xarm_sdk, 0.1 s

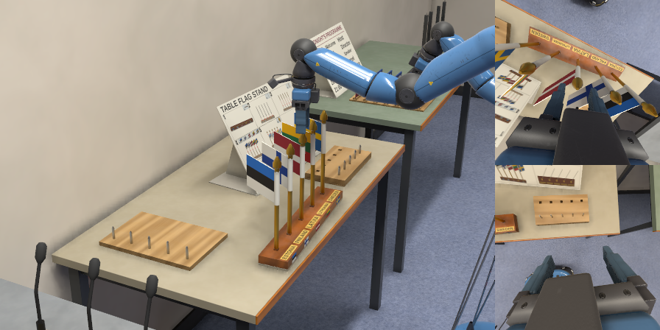R 464 -335 1094, 42 -13 -90, 2 -99 15, 94. L 673 188 1102, -1 0 -100, -17 99 0, 45. Base. Camera 23 2106 1865, 36 -84 -40, -92 -39 -1
right.set_servo_cartesian([463.6, -334.5, 1093.8, 170.7, -24.2, 4.8])
right.set_gripper_position(850)
left.set_servo_cartesian([672.6, 187.9, 1102.5, -180.0, -0.4, -170.4])
left.set_gripper_position(411)
base.move(0.0, 0.0, 0.0)

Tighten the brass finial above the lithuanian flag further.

right.set_servo_cartesian([463.8, -334.5, 1093.5, 170.7, -24.2, 4.8])
left.set_servo_cartesian([678.4, 174.1, 1125.1, -179.7, 1.2, -159.4])
